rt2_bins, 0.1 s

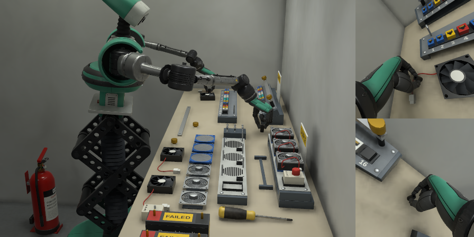R 634 -222 889, 1 1 -100, 98 -21 1, 2, tips 15 34 124, 16 58 125, 7 44 72, -10 40 64, -21 39 57. L 502 443 886, 0 1 -100, -98 -18 0, 3, tips 15 -33 124, 16 -58 125, 7 -44 70, -10 -40 62, -21 -39 56. Base. Camera 128 -1985 1509, 7 95 -31, 100 -8 -1

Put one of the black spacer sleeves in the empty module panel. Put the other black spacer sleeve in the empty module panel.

0 127 129 133 128 128 128 255 127 128 129 128 128 128 128 128 127 128 128 127 128 128 128 129 127 133 128 128 128 255 128 128 128 128 128 128 128 128 127 128 128 127 128 128 128 128 128 128
